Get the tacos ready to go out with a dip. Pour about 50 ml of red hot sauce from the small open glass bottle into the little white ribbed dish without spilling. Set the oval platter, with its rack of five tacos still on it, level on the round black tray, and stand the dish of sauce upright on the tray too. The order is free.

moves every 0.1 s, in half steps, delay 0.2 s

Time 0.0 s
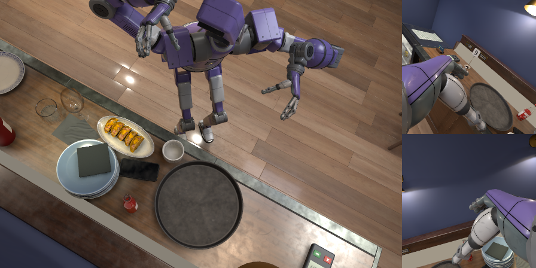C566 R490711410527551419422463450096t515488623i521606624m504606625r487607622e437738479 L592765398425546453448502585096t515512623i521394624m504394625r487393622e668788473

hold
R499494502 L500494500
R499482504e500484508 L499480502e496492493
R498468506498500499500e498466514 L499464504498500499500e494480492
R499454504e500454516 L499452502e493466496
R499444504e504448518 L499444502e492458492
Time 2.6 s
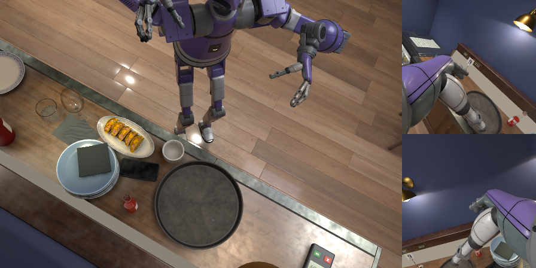C566 R494688407547554430426481436096t515488623i521606624m504606625r487607622e433709483 L592738398425546453448503585096t515512623i521394624m504394625r487393622e663765476

R530532481533458453500
R529528485534460451500
R525524490536462452500
R521520491535464453500
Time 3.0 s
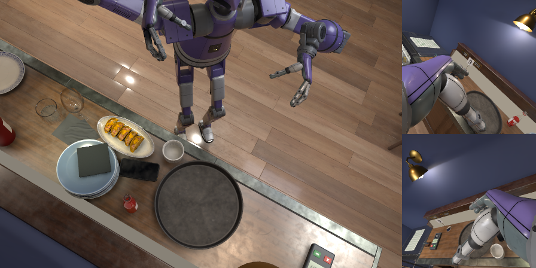C566 R502695405581544461449521417096t515488623i521606624m504606625r487607622e426719469 L592738398425546453448503585096t515512623i521394624m504394625r487393622e663765476

R517520492536464452500
R513516491538466450500
R507514489538468450500
R503514488540470451500
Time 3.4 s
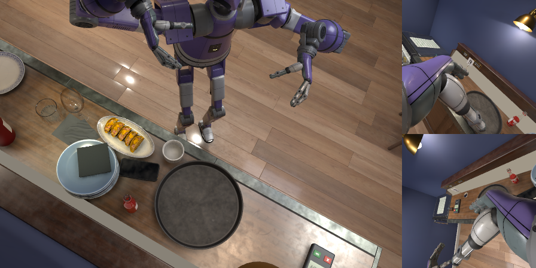C566 R507698404598517494485556419096t515488623i521606624m504606625r487607622e422733455 L592738398425546453448503585096t515512623i521394624m504394625r487393622e663765476

R497514487540472453500
R494514484542472451500
R491516481544474452500
R485518477545476454500
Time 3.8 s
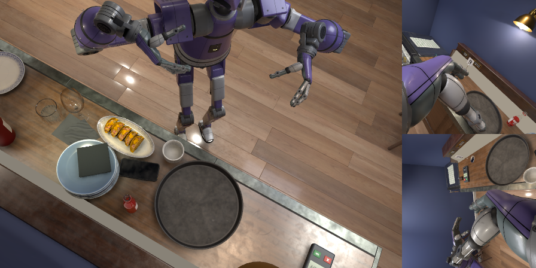C566 R507700402596478515527576441096t515488623i521606624m504606625r487607622e425754439 L592738398425546453448503585096t515512623i521394624m504394625r487393622e663765476

R482520475547478455500
R480524474547478455500
R479528470549480455500
R478532467551480456500
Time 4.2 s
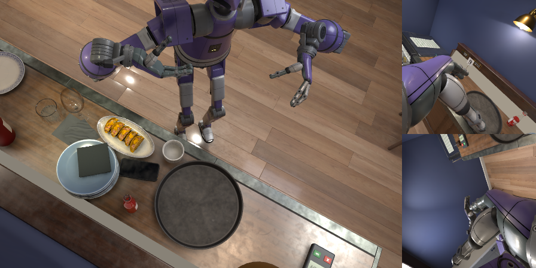C566 R502703397579441516561575476096t515488623i521606624m504606625r487607622e433776431 L592738398425546453448503585096t515512623i521394624m504394625r487393622e663765476

R478534467553480458500
R478536465554482461500
R480538466554482461500
R482540466554480461500
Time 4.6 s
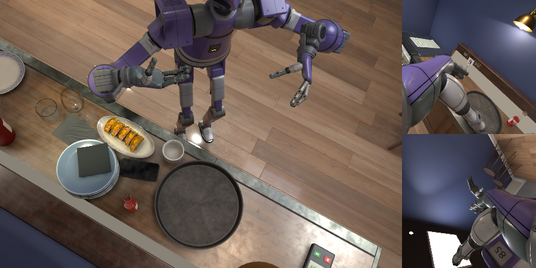C566 R497709389555416495583554514096t515488623i521606624m504606625r487607622e441794433 L592738398425546453448503585096t515512623i521394624m504394625r487393622e663765476

R484540467554480461500
R485540465556480461500
R485538465553480462500
R486536465554480461500
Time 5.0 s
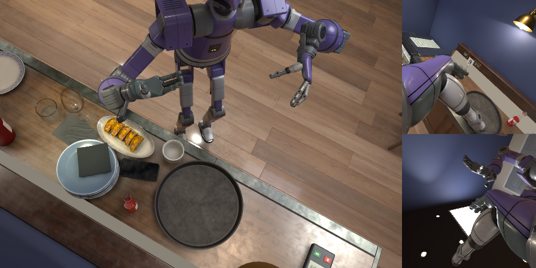C566 R492717380531412465590515542096t515488623i521606624m504606625r487607622e448806440 L592738398425546453448503585096t515512623i521394624m504394625r487393622e663765476

R486532465554480459500
R485528465553480458500
R485524465551480458500
R484526460551480456500
